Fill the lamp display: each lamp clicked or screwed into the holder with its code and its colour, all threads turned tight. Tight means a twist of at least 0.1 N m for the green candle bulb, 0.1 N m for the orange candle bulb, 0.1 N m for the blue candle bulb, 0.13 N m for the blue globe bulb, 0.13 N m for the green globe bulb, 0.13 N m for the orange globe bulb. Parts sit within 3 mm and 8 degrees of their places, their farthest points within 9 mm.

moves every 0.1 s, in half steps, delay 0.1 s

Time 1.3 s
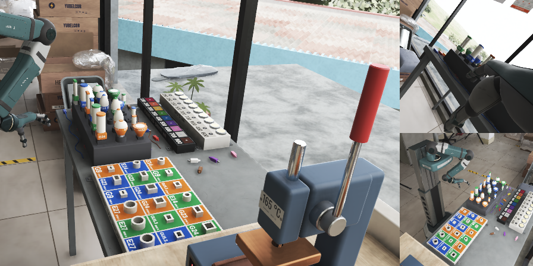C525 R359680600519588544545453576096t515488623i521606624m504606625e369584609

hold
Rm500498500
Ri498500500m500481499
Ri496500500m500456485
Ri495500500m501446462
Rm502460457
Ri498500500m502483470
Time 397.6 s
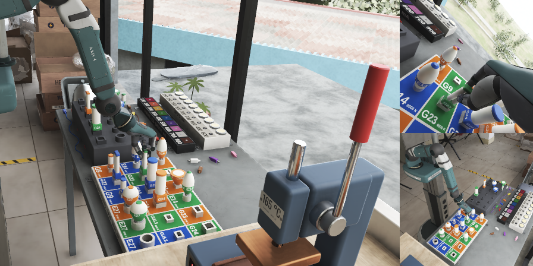C525 R470665550505600502591494541000t516538623i516554625m507545563e412533520

R499496498
R499494498
hold
hold
R499496498t500510497i502489496
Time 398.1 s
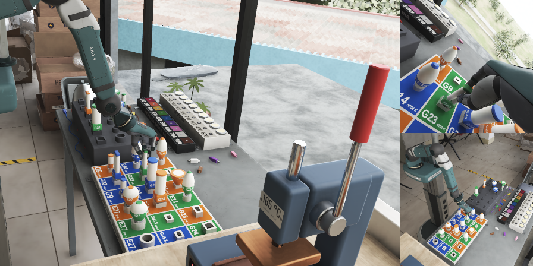C525 R470665550505600502591494541000t516538623i516555625m507545563e412533520

Rt500499500i500499500
Rt500498500i500502500
R501492497t500496500i499504500
R501476497t500491500i499510499m500500502
R499456498t499491500i499511499m500497504
R496434500t499494501i499508500m500500505
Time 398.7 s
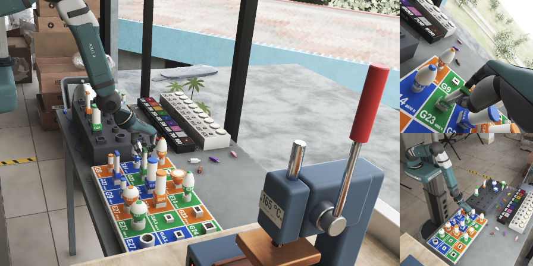C525 R470660549505600502591494541010t516529624i515565625m507544565e410528519

R492418502i500503501m500500504
R479420500499498503500i500500501m500502505
R463430500m500500506
R448448501497496504500
R435466502498494505500
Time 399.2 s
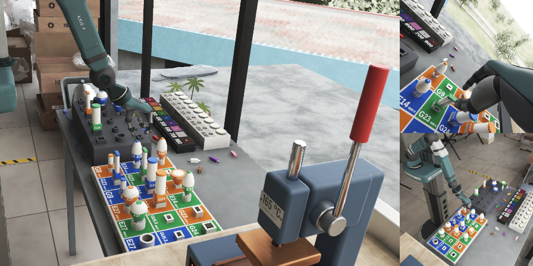C525 R463641549504600502590496543014t515527625i515568626m507544573e400511516

R421484503498492505500
R417494503498492505500
R433498503497494504500
R454500503499494503500
R477500504
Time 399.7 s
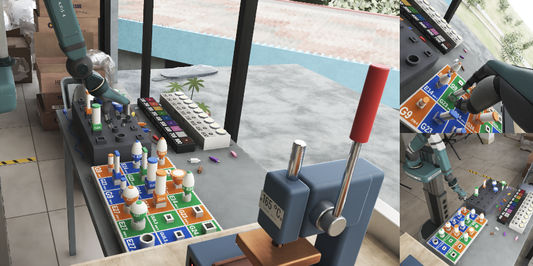C525 R445639550501600500588499548014t515527625i515568626m507544574e392504517

R492502502
hold
hold
hold
B495500500
B487500500
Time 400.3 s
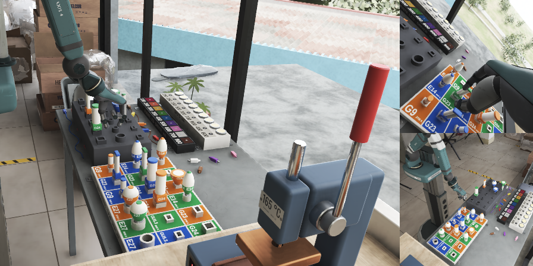C525 R444639550500600500587499549014t515527625i515568626m507544574e392504517

B477500499
B467500499
B458500499
B451500499
B445500498
